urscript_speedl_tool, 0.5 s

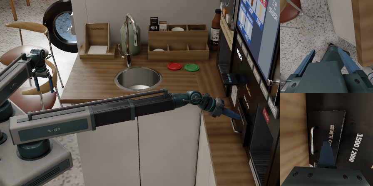R 422 995 1294, 88 47 -2, 47 -88 -2, 0. L -597 1121 1766, 0 100 -1, 97 0 -25, 80. Camera 1959, -2 55 84, 100 3 0

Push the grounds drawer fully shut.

speedl(in_tool([-0.001, -0.055, -0.103, -0.01, 0.00, -0.01]), a=5) # right
rq_move(149) # right
speedl(in_tool([0.000, 0.001, 0.000, 0.00, 0.00, 0.00]), a=5) # left
rq_move(0) # left
